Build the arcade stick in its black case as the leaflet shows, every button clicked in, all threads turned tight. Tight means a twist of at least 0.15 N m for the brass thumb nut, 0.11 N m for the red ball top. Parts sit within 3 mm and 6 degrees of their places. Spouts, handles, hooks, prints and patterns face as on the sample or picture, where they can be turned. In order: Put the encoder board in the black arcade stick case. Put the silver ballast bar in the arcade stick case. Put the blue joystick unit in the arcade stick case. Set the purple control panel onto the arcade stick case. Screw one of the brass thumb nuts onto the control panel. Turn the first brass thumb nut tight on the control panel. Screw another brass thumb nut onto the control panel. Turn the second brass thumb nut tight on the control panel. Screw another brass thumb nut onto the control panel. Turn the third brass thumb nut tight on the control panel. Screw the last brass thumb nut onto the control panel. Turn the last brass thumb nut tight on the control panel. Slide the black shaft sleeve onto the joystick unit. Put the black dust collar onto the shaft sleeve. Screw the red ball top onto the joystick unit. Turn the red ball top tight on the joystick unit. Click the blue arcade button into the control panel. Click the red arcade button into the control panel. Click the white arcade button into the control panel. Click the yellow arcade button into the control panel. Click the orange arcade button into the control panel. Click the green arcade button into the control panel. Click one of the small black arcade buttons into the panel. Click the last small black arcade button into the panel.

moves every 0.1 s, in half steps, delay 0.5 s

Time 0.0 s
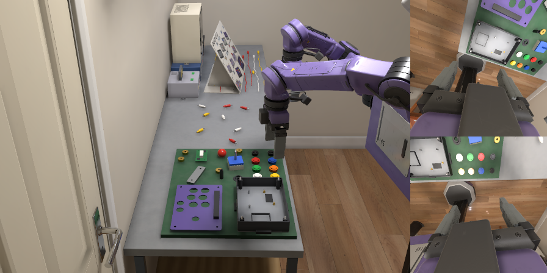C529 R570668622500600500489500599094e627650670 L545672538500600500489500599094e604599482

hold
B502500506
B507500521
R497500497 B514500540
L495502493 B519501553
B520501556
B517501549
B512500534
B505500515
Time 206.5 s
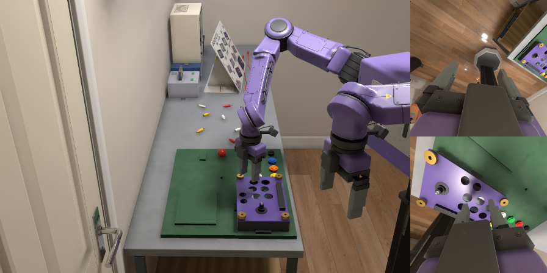C529 R528715572500600499427500568045e564621640 L565650445500600500469500595094e645582422

R458534669502410501500
R457538664502410501500
R461542653502410501500
R467542624503420500500
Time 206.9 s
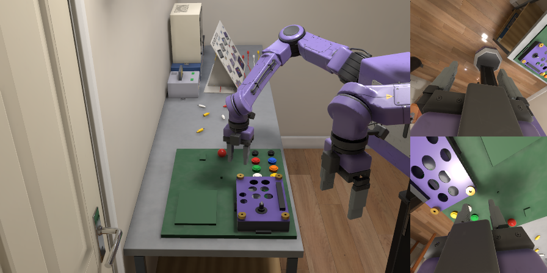C529 R521718599500600499403500525045e579632653 L565650445500600500469500595094e645582422

R476540593503432500500
R483530557502454501500
R491522529
R497512510502490501500
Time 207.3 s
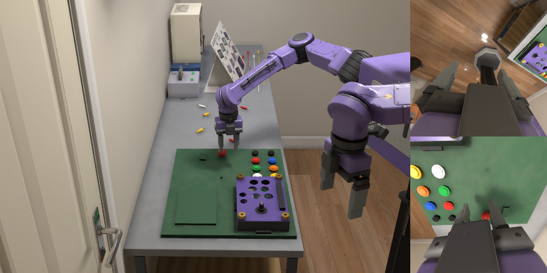C529 R514723625500600499403500475045e586638656 L565650445500600500469500595094e645582422

hold
hold
hold
R499510502
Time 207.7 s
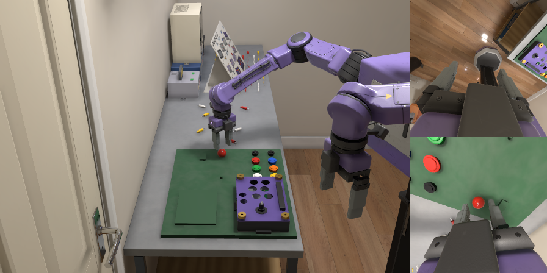C529 R510729639500600499418500443045e583636655 L565650445500600500469500595094e645582422

R499522502
R500536503
R500544503
R500542503
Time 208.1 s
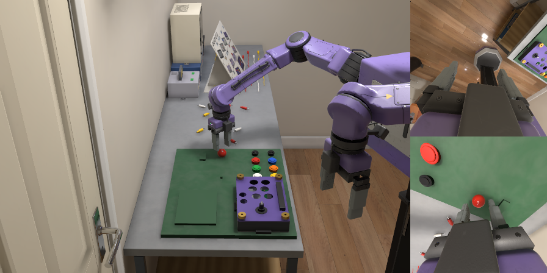C529 R510731640500600500419500441045e582636655 L565650445500600500469500595094e645582422

R500534503
R502520501
hold
hold
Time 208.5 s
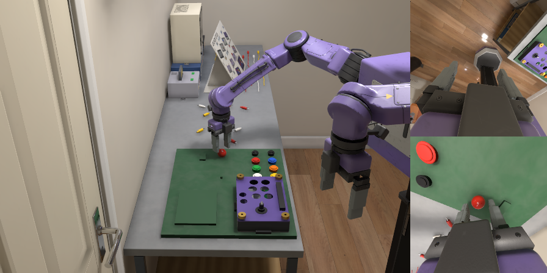C529 R510734640500600500419500441045e579634653 L565650445500600500469500595094e645582422

hold
R498500499
hold
R498500499
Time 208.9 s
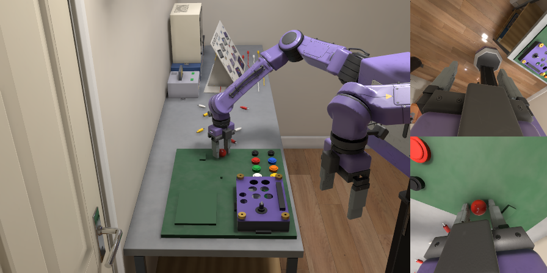C529 R510740641500600500419500441045e576634651 L565650445500600500469500595094e645582422

hold
hold
R500500500500500500460
R500500500500500500460
R500500500500500500460
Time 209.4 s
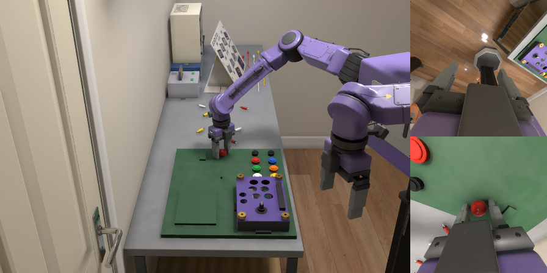C529 R510740640500600500419500441045e576634651 L565650445500600500469500595094e645582422

hold
hold
hold
R500492500
R500480500
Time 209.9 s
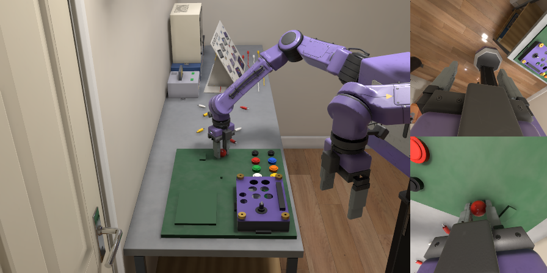C529 R510740640500600500419500441032e575634651 L565650445500600500469500595094e645582422

R503466487500486500500
R512458465500464500500
R519454432500440500500
R529452396500420500500
R535454367500408500500
R540456349500404500500
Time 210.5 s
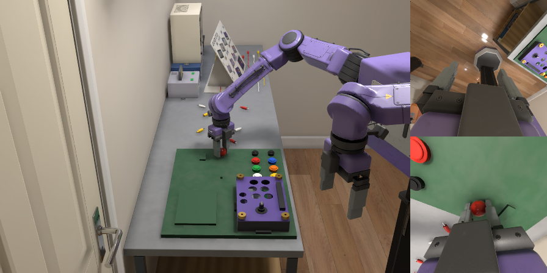C529 R510737640500600500420500440032e577634652 L565650445500600500469500595094e645582422

R543458342500404500500e472478487
R546462339500404500500e456472475
R547466338498404499500
R549468336498404499500
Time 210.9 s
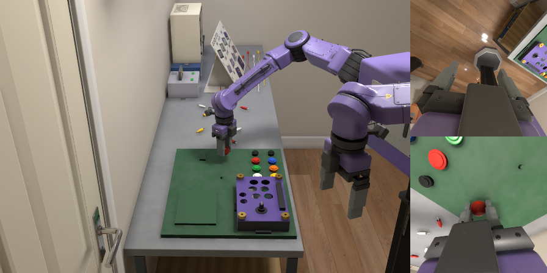C529 R514730626500600500449500414032e582635654 L565650445500600500469500595094e645582422

R547470335498406499500
R548472333498406499500
R548476333500404497500
R550480332500402497500e414464389
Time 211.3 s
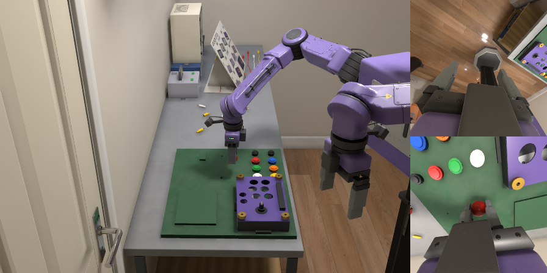C529 R520724601499600501500501400032e576631651 L565650445500600500469500595094e645582422

R547484335498400499500e422476385
R547488340498400499500e430492379
R540496361498406499500
R532506393498418499500
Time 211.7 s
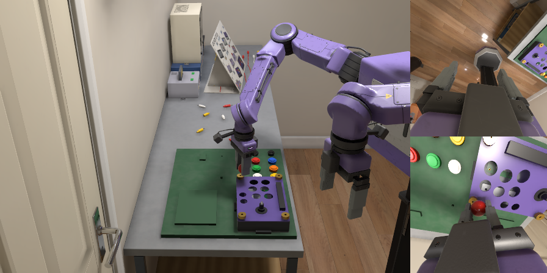C529 R528719574499600501551501414032e562622638 L565650445500600500469500595094e645582422

R520514428497440497500
R510516461498464499500
R504512483
R501508496
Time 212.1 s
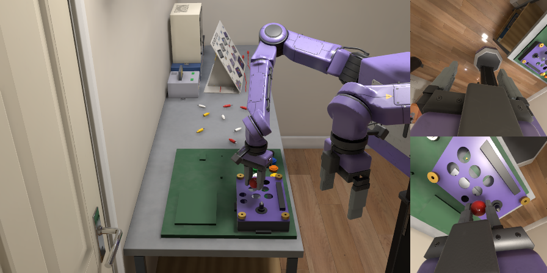C529 R535717549499600501588501453032e550619620 L565650445500600500469500595094e645582422

hold
hold
R500502500
hold
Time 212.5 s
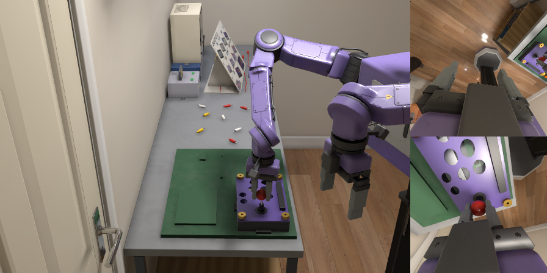C529 R537719540500600501598500478032e547621611 L565650445500600500469500595094e645582422

hold
hold
hold
R501500498
R501502496
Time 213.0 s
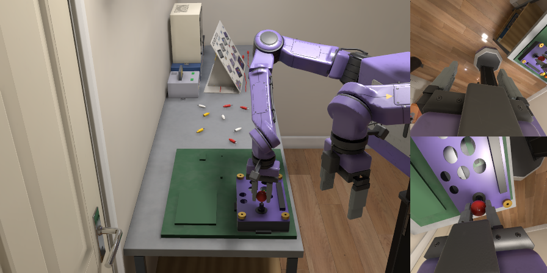C529 R537719540500600501598500479032e547621611 L565650445500600500469500595094e645582422

R501506496
R500512497
R500512500
hold
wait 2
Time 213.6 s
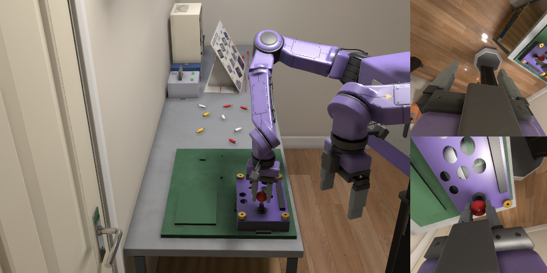C529 R537720540500600501598500479032e546621611 L565650445500600500469500595094e645582422

hold
R500504500500550500500
R499504502500598500500e499490492
R499504502500638500500
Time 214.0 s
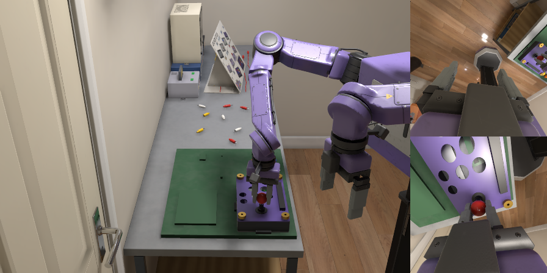C529 R537721540499600500598501479032e546622610 L565650445500600500469500595094e645582422

R499504502499654502500
R499504502499660502500e501472480
R499504502499662502500
R500504503500662500500e503472479
